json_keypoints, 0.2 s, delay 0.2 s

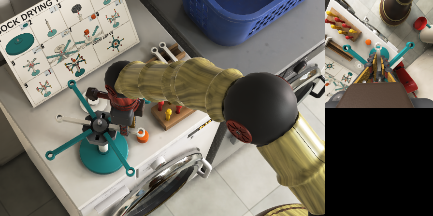R 595 -33 236, -1 0 -100, -46 89 0, 11. Base. Camera 253 343 1496, 22 -35 -91, -78 -62 5
{"arm": {"points": [595.6, -33.2, 355.7, 601.9, -46.8, 235.6, 587.6, -19.5, 235.8]}, "base": [0.0, 0.0, 0.000]}

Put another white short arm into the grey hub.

{"arm": {"points": [594.9, -33.6, 346.6, 598.8, -42.3, 226.6, 589.5, -24.6, 226.7]}, "base": [0.2, 0.0, 0.000]}
